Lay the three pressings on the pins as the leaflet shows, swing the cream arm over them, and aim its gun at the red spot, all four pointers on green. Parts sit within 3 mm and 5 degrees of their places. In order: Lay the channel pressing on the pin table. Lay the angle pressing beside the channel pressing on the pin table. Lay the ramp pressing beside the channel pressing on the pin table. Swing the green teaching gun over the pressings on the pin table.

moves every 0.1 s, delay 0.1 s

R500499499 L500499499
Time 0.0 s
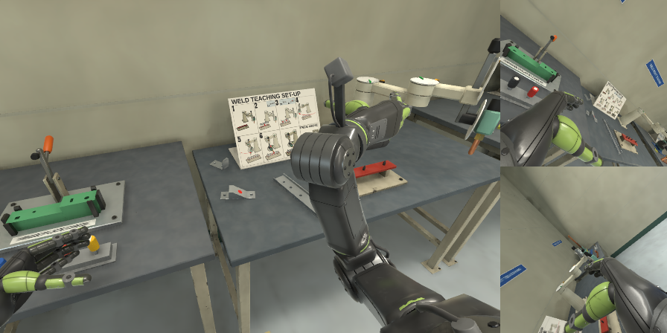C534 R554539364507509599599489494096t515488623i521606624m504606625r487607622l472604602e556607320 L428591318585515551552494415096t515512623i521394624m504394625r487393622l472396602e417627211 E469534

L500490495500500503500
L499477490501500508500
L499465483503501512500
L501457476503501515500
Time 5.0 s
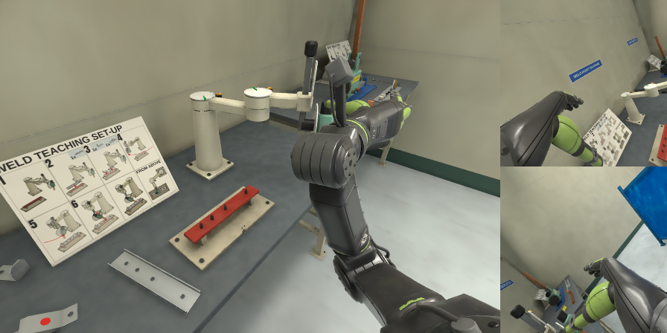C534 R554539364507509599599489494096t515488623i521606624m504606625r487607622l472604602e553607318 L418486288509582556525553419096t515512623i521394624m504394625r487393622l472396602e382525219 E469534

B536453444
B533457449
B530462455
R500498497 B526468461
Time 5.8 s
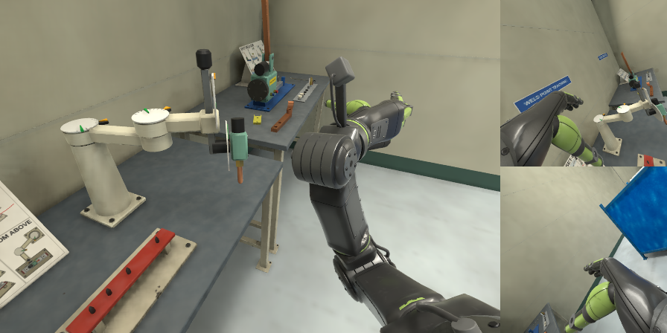C534 R554539363507509599599489494096t515488623i521606624m504606625r487607622l472604602e555607319 L418486288509582556525553419096t515512623i521394624m504394625r487393622l472396602e382525223 E469534

hold
hold
hold
hold
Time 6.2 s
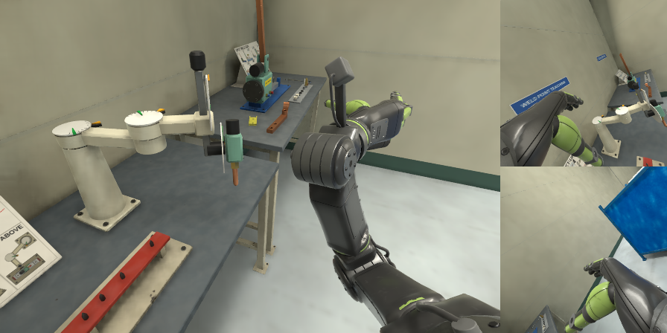C534 R554538363507508599599489494096t515488623i521606624m504606625r487607622l472604602e556607320 L417486288509582557525553419096t515512623i521394624m504394625r487393622l472396602e383525226 E469534

hold
hold
hold
hold
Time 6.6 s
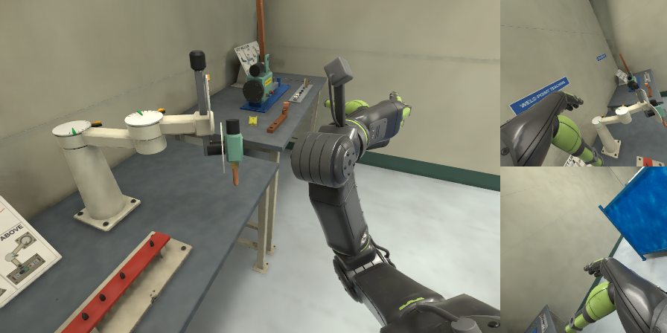C534 R554539364507509599599489494096t515488623i521606624m504606625r487607622l472604602e556607320 L417486289509582556525553419096t515512623i521394624m504394625r487393622l472396602e383526226 E469534

L500499498 E501501
E516506
E544517
E578530
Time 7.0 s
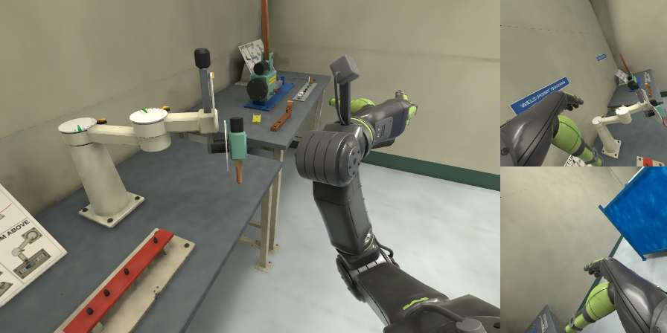C535 R556538363509509599599489492096t515488623i521606624m504606625r487607622l472604602e557607320 L418486290510582556523553419096t515512623i521394624m504394625r487393622l472396602e383525228 E470534

E605541
E617545
R500499499 E610543
E586533
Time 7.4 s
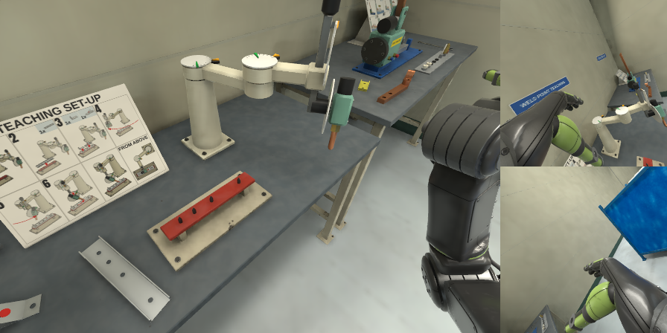C543 R604535333547509588588489455096t515488623i521606624m504606625r487607622l472604602e588604293 L449483319531582548490553416096t515512623i521394624m504394625r487393622l472396602e392522276 E492543

E552520
hold
hold
hold
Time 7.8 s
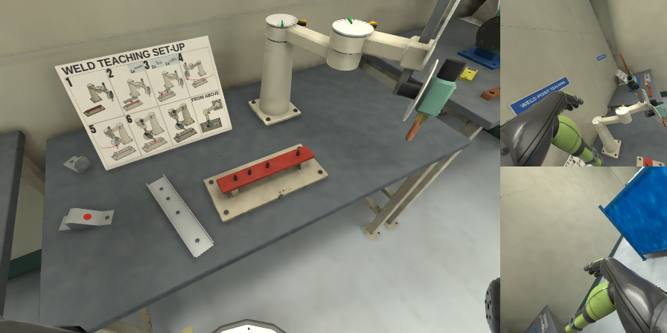C550 R630533300571509570571489430096t515488623i521606624m504606625r487607622l472604602e603601266 L478481333544582537466553423096t515512623i521394624m504394625r487393622l472396602e411520308 E510550

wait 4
Li499500500m500508500r500502501
Li497500500m500530494r500525500l501510505
Li495500500m501553474r501555484l504540505
Li495500500m502552453r502561458l507563484
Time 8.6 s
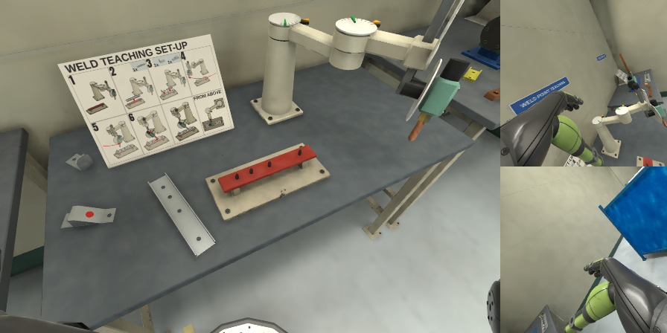C550 R630533300571509570570489430096t515488623i521606624m504606625r487607622l472604602e603601265 L478481333544582537465553423096t515512623i520394624m504404625r487399623l472397603e411520308 E510550

Lm502532456r502540445l506553458
Lr501514460l503526456
Ll501504471
Lr501500496
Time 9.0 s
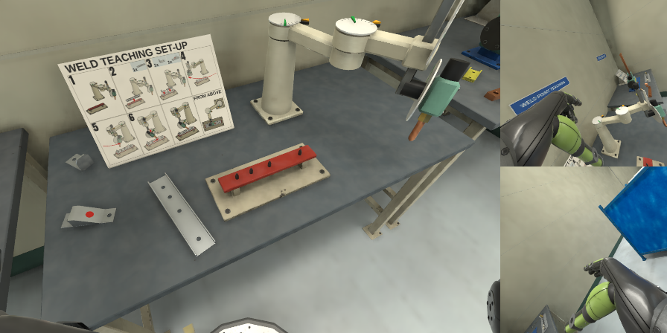C550 R630533300571509570570489430096t515488623i521606624m504606625r487607622l472604602e603601265 L478481333544582537465553423072t515512623i515395624m506456577r489460570l479462571e411520308 E510550

Lm500500499l500500496
hold
Ll500500499
L499504498499501500500t500491502i500510502
L496516499498502501500t500488502
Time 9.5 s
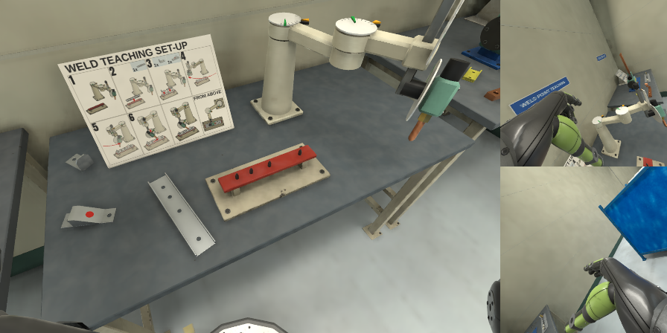C550 R630533300571509570570489430096t515488623i521606624m504606625r487607622l472604602e603601265 L478481333544582537465553423072t515512623i515395624m506456574r490460566l478461560e411520308 E510550

L493530501497503501500t500489501i500509501
L491542501495504501500t500496500i500505500
L490548502494505501500t500498500i500504500
L490550502494506502500
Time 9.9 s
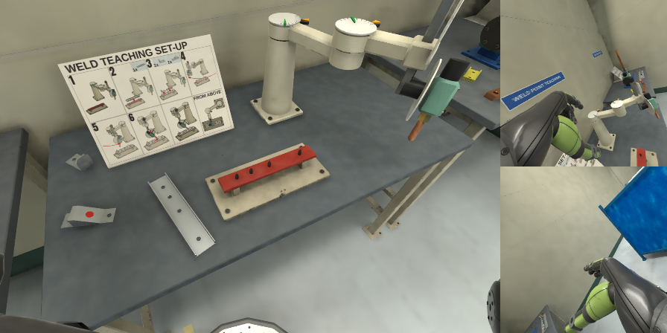C550 R630533300571509570571489430096t515488623i521606624m504606625r487607622l472604602e603601265 L476494333544584531461549422054t515500625i515406625m506456574r490460566l478461560e406530309 E510550

L490550501494506502500t500484501i500515501m500500498r500500498l500499498
L490550501494506502500t500499500i500503500m500501500r500500499l500500499
L490551502493506502500t500484500i501517500m500500498r500500498l501499498
L491550502494506502500t500506499i500492499m500500501r500500501l501500501
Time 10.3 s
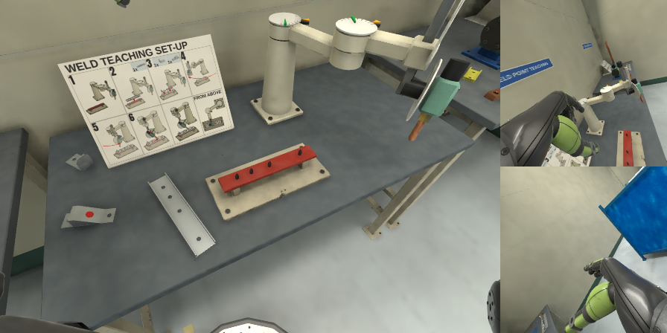C550 R630533300571509570571489430096t515488623i521606624m504606625r487607622l472604602e604601265 L471517334544588519453541422041t515492626i515416626m506456573r490460565l478461559e396548304 E510550

L491550502494505502500
L490551502493505502500
L490551502494506502500
L491551502494506502500e482515469
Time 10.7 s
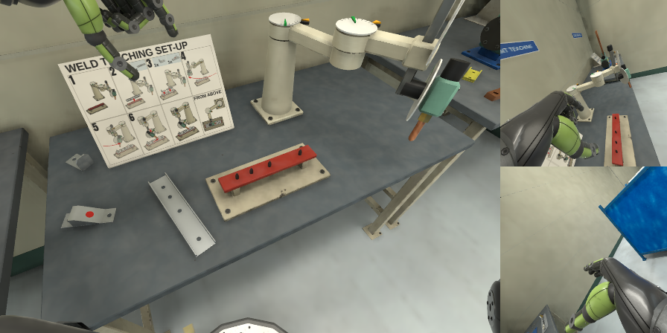C550 R630533300571509570571489430096t515488623i521606624m504606625r487607622l472604602e604601265 L467540335543590506446531422049t515496625i515409625m506456574r491460566l479461560e387561293 E510550

L491551502494505502500e484511470
L490551502494505502500
L491551502494505502500
L491550502494505502500
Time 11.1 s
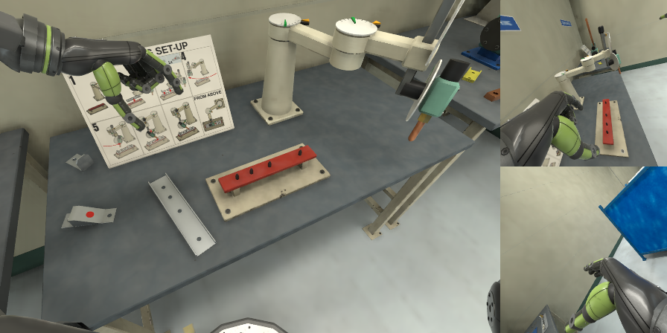C550 R630533300571509570571489430096t515488623i521606624m504606625r487607622l472604602e604602265 L463560336541591496439524424050t515498625i515408625m506456574r491460566l479461560e380567280 E510550

L491551502494506502500
L490551502494506502500
L491551502494505502500
L492551502494505502500
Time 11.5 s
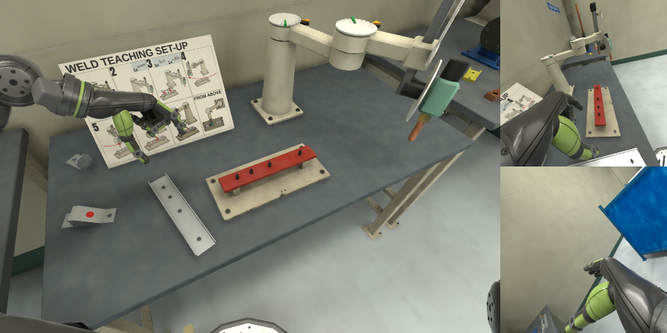C550 R630533300571509570571489430096t515488623i521606624m504606625r487607622l472604602e604601265 L458586337537591482431514429050t515498625i515408625m506456574r491460566l479461560e378572274 E510550

L492551502494505502500
L491552502494505502500
L492550501495505502500
L494544500496504502500
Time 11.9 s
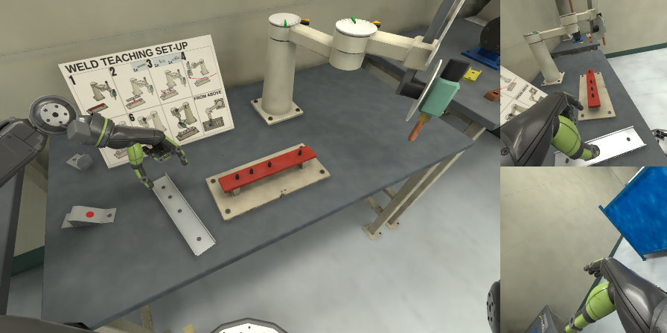C550 R630533300571509570570489430096t515488623i521606624m504606625r487607622l472604602e604601265 L454610338534590471426506433050t515498625i515408625m506456574r491460566l479461560e381581273 E510550

L496537499497504502500
L498529498498503502500
L500520497499501501500
L500508498
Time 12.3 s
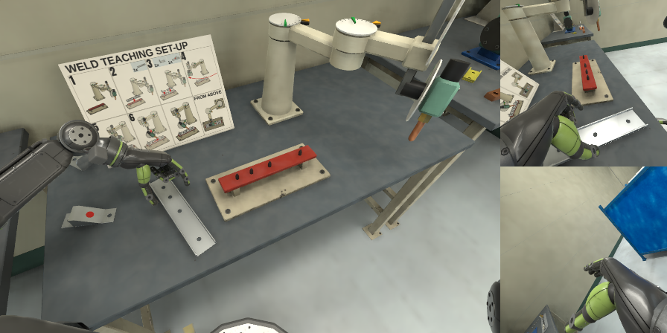C550 R630533300571509570570489430096t515488623i521606624m504606625r487607622l472604602e604601265 L452627337530588464422501438050t515498625i515408625m506456574r491460566l479461560e385588274 E510550

L501501499500500500500
hold
hold
hold
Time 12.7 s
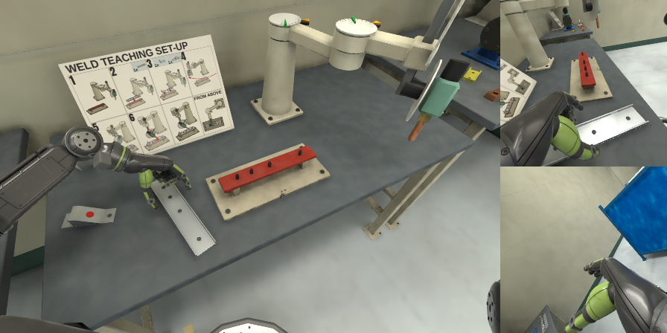C550 R630533300571509570570489430096t515488623i521606624m504606625r487607622l472604602e604601265 L452629337529588463422501438050t515498625i515408625m506456574r491460566l479461560e386589274 E510550

hold
L500498500
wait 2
L502510497
L503521495500500501500
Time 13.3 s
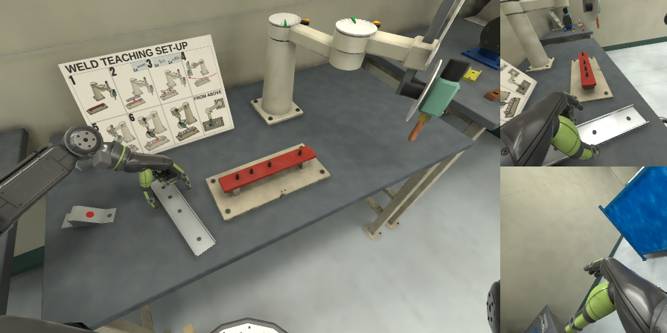C550 R630533300571509570570489430096t515488623i521606624m504606625r487607622l472604602e604601265 L452629337529588463422501438050t515498625i515408625m506456574r491460566l479461560e386589274 E510550

L504524494
L504519495
L504514495
L503510495
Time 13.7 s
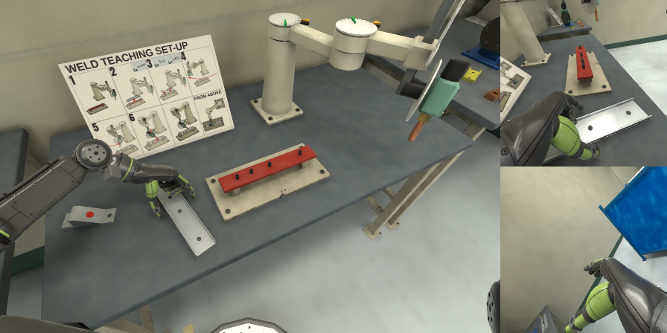C550 R630533300571509570570489430096t515488623i521606624m504606625r487607622l472604602e604601265 L454639335529588463422500438050t515498625i515408625m506456574r491460566l479461560e387592272 E510550

L502506497
hold
Lt499499500
L500501498t499494500i500507500
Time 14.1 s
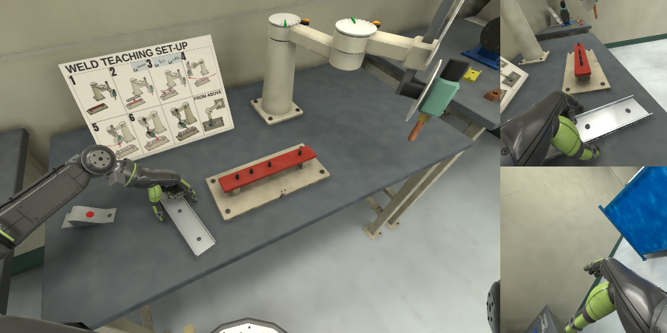C550 R630533300571509570570489430096t515488623i521606624m504606625r487607622l472604602e603601265 L455641335529589463422500438051t516499625i515408625m506456574r491460566l479461560e388593272 E510550

Lt499488500i500513500
hold
Lt499488500i500512500
Lt498490500i499505500
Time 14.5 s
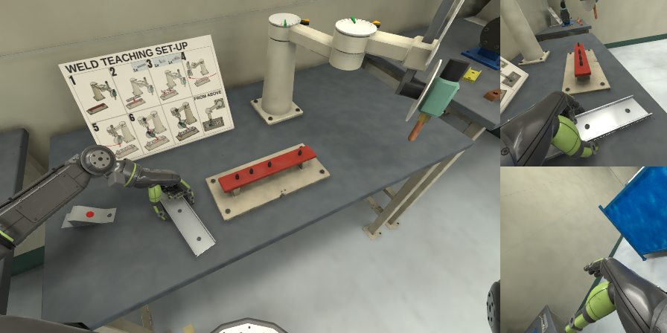C550 R630533300571509570570489430096t515488623i521606624m504606625r487607622l472604602e603602265 L455641335529589464422500438038t517491625i515419625m506456574r491460566l479461560e388593272 E510550

Lt498497500i499505500
Lt499493499i501509499l500500499
Lt500475496i502526495m500500497r500500497l500500498
Lt502458488i505541486l500500497
Lt503455486i506544483m500500497
Lt503452484i506545482m500500497r499500497l501500497
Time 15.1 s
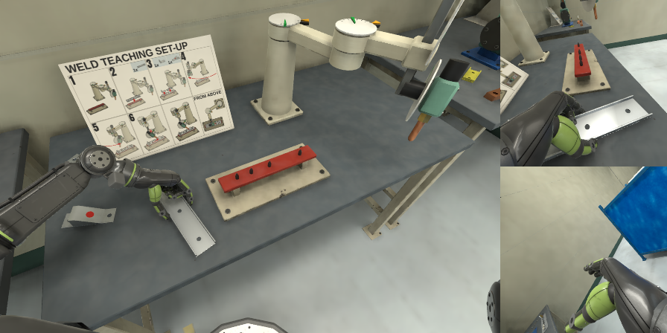C550 R630533300571509570570489430096t515488623i521606624m504606625r487607622l472604602e603601265 L455641335529589464422500438033t517487624i517423625m506456571r491460564l479461557e388593272 E510550

L500497499t502453484i504545481m500500497
L500493499t503456485i506543483m500500497r500500497l501499498
L500485500t503463490i505538488m500500497r500500497l500500498
L501478500t503471494i504531492m500500497l500500498
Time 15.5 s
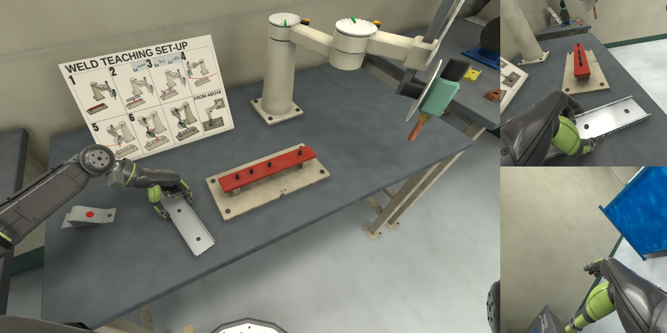C550 R630533300571509570570488430096t515488623i521606624m504606625r487607622l472604602e604601265 L455640334528588463421499438032t515486624i513422625m506456568r490460561l479460555e387593272 E510550

L500483500t502478496i504524495m500500497r500499497l500500498
L500491500t501484498i503518497m500500497l500499498
L500495500t501488498i503514498r500499498
Lm500499498r500499498
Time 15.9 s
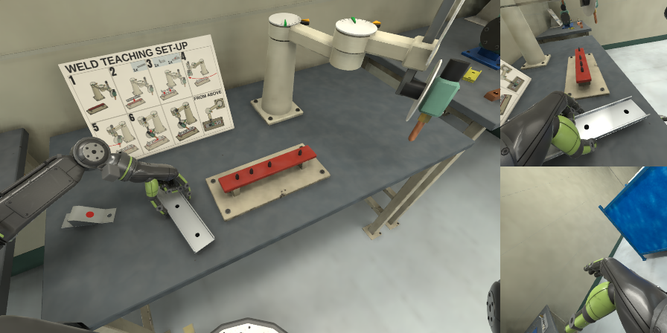C550 R630533300571509570570489430096t515488623i521606624m504606625r487607622l472604602e604601265 L455635334529589463422500438033t515487625i514422625m506456564r490459558l479460552e386591272 E510550

L501495499500499500500t502480497i503521496m500499499r499499499l500499499
L505485501500496500500t503468493i504532491m500499500r499498500l500499500e496493501
L509475503500492500500t505454485i507544483e494489503
L515469506500488500500i507544483r500499500
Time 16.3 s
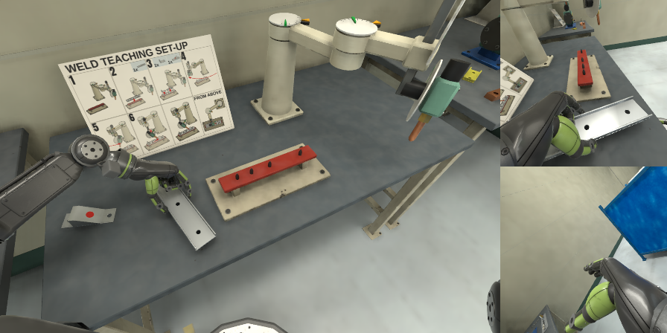C550 R630533300571509570570488430096t515488623i521606624m504606625r487607622l472604602e604601265 L456631335530588465424500435033t515488624i514423625m506455563r490458557l478459551e386589272 E510550

L520470508500484499500i508543484l500500499
L523472509500482499500t504459488i507540486m500500499r500500499
L523475510500482500500t503465491i506535489
L524479510500482500500t502472494i505528493
